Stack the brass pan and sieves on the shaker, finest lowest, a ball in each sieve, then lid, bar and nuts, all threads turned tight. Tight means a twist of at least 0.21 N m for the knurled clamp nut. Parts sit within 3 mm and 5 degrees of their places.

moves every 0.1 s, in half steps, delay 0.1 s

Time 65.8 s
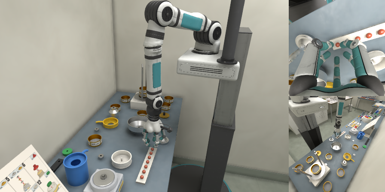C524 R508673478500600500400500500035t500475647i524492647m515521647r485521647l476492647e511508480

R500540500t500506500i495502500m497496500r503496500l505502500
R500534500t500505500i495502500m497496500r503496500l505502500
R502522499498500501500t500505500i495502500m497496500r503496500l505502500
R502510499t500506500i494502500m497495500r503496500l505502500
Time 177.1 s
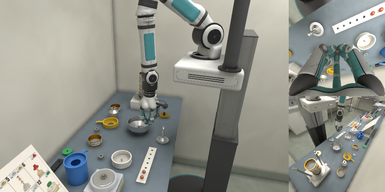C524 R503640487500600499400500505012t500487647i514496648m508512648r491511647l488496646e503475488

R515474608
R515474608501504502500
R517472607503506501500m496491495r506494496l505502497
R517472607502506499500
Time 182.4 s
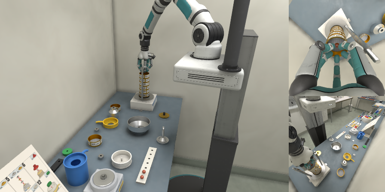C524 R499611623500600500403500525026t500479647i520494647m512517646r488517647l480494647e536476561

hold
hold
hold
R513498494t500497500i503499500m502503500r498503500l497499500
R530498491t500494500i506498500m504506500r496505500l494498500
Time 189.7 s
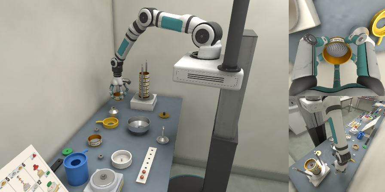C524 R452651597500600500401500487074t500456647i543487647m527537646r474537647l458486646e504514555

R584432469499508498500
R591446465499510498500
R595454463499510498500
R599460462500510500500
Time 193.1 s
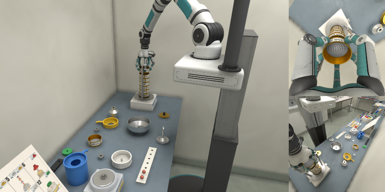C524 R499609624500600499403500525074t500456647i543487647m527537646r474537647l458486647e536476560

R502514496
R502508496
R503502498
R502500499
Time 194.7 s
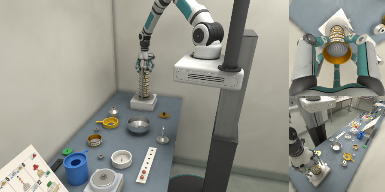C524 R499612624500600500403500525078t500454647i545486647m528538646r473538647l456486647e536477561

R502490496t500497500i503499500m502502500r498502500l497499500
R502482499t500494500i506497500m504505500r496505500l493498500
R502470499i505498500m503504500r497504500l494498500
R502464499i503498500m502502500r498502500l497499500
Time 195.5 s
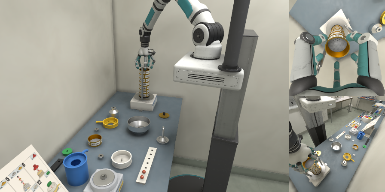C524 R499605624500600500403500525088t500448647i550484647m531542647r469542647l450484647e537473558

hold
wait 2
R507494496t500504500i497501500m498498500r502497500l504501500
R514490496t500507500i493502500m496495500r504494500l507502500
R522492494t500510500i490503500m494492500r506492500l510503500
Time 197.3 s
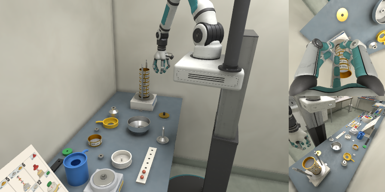C524 R527607599500600500403499523037t500474646i525492646m516522646r485521646l475492646e550459548

R471526396498496501500
R473526395498496501500
R473526395500496500500
R473526395500494500500
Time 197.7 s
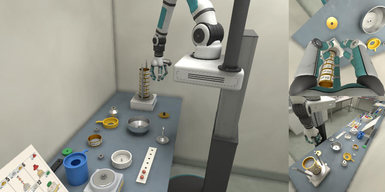C524 R520614574500600500402500520039t500472647i526491647m516523647r484522647l474491647e541458541

R474526396
R474528396498496501500
R474528396498496501500
R475528395498496501500
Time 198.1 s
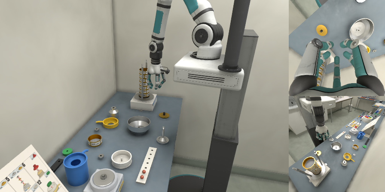C524 R513620552501600500401501516039t500472647i526491647m516523647r484522647l474491647e531459534

R477526394498494501500
R477526394
R480528395500496500500
R481526397500496500500
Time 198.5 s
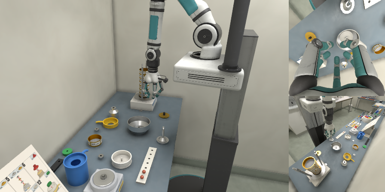C524 R508626529500600500401500513039t500472647i526491647m516523647r484522647l474491647e518464522

R482524398501496502500
R482522398500496500500
R481522397498494501500
R481524397
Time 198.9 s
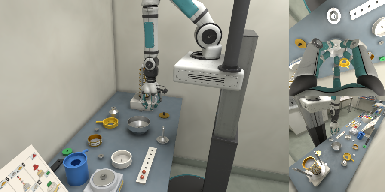C524 R504633506501600501400501510039t500472647i526491647m516523647r484522647l474491647e508469503

R484524395498496501500
R486526393498496501500
R489528394498496501500
R489528394498494501500
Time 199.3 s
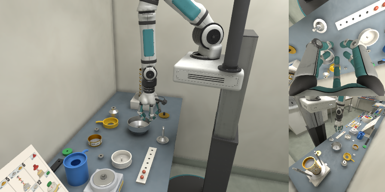C524 R501639483500600501400500507039t500472647i526491647m516523647r484522647l474491647e505475481

R487526395
R487526400498496501500
R488528404500496500500
R487534407500496500500
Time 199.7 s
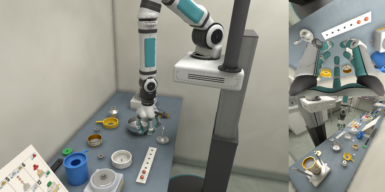C524 R499644464500600500400500504039t500472647i526491647m516523647r484522647l474491647e507480467

R488540411500496500500
R490550419
R493562427498498501500
R495570447498498501500
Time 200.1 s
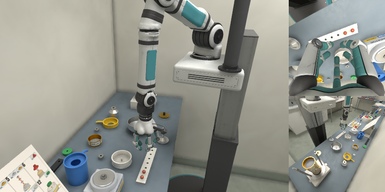C524 R496653444501600500400500501039t500472647i526491647m516523647r484522647l474491647e508490453

R498572466
R499558484
R501538494
R500516500
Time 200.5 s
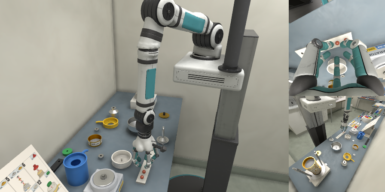C524 R495669435500600500400500500039t500472647i526491647m516523647r484522647l474491647e507506445

hold
R501498502
R501498502500498500500
hold
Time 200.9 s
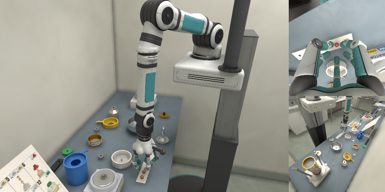C524 R495671435500600500400500500039t500472647i526491647m516523647r484522647l474491647e506507445

hold
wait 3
R502498503
hold
hold
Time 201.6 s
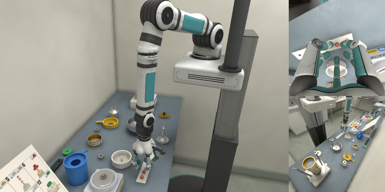C524 R495671436500600500400500499039t500472647i526491647m516523647r484522647l474491647e506507445

hold
R501508502t500504500i497501500m498497500r502497500l503501500
R501518502t500506500i495502500m497496500r503496500l505502500
R501530502m497496500r503496500
R501540502t500506500i495502500m497495500r503495500l505502500
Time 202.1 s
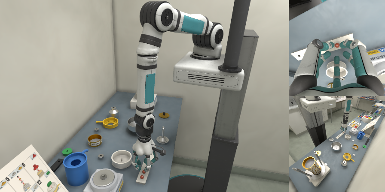C524 R495673436500600500400500499033t500476647i524492647m515520647r486520647l476492647e505511445

R501534502t500506500i495502500m497495500r503495500l505502500
R501522502t500506500i495502500m497495500r503495500l505502500
R501510502499502503500t500506500i494502500m496495500r504495500l505502500
Rt500506500i494502500m496495500r504495500l506502500
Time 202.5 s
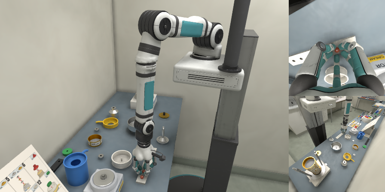C524 R495680436500600500400500499022t500482647i519494647m512516647r488515647l481494647e505516444

R503498501500500500500t500501499i494502499m496495499r504495499l506502499
Ri499500499r504495499l506502499
Rm499499499r501499499l506502500
Rt500506498i494502497m497496497r504496497l504501498
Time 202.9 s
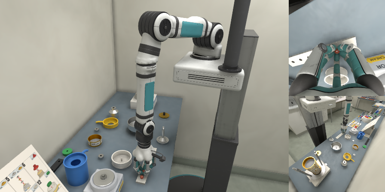C524 R495680436500600500400500500014t500484647i515495648m509512648r491511648l486496647e505516444

Rt500508498i491503496m495493496r505494496l506502496
Rt500507498
R501498502t500504498i493502497m496494497r504495497l505501497
R501488502t500504498i494502497
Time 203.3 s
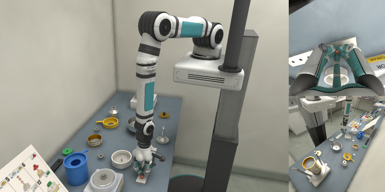C524 R495680436500600500400500500012t500486647i514496647m509512647r492511647l487496647e505516444

R502472503
R502444508
R502422515
R503408528500502500500m496494496
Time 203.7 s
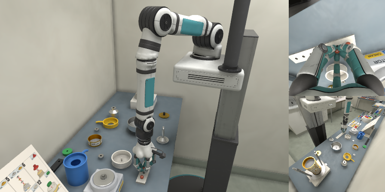C524 R495672437500600500400500500013t500486647i515496647m509512647r492511647l487496647e506506446

R507404545t500505498i493502497r504494496l505502497
R508408563500502500500t500506497i492502496m495493495r505494495l506502496
R511420578500504500500m496493496r505494496
R512434589
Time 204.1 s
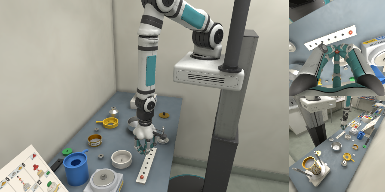C524 R496652448499600500400499501012t500486647i514496647m508512647r492511647l487496646e508486458

R512446596502504499500l505502497
R512458603502504499500
R514466607500504500500
R514468607500504500500
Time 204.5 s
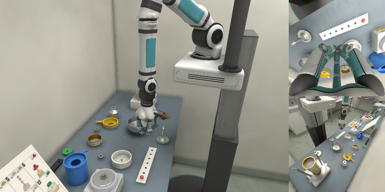C524 R499642466500600500400500504012t500486647i514496647m509512647r492511647l487496646e507478470

R512468608502504499500
R512470608502506499500
R514470607
R514468607501504502500
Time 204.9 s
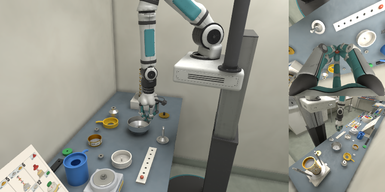C524 R501636489500600500400500507012t500486647i514496647m509512647r492511647l487496646e506472490

R514468607501504502500
R516470605500504500500
R518470606502506499500i492503496l505501498
R518468606
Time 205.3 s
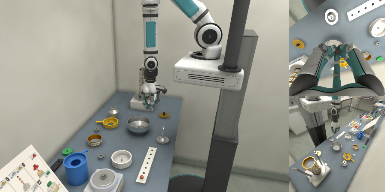C524 R505630512500600500401500510012t500486647i514496647m509512647r492511647l487496646e512466511

R517466607500504500500
R518464609500506500500
R521464610
R525468609500504500500
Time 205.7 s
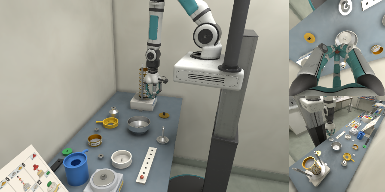C524 R510623538500600500401500514012t500486647i514496647m509512647r492511647l487496646e528459529

R528470607500504500500
R528470607502504499500
R528470607503504501500
R529470604502506499500
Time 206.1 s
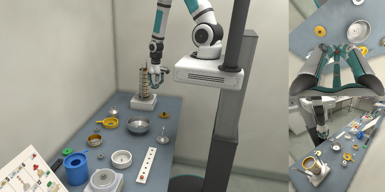C524 R515617558500600499401500517012t500486647i514496647m509512647r492511647l487496646e537457536

R529470604502506499500
R530470606502504499500
R530470606500504500500
R531470603500504500500
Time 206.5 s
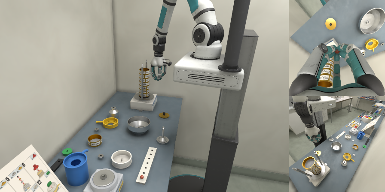C524 R522610583500600500402500521012t500486647i514496647m509512647r492511647l487496646e547457544

R529470600502504499500
R524472593502504499500
R516476584502504499500
R497480575
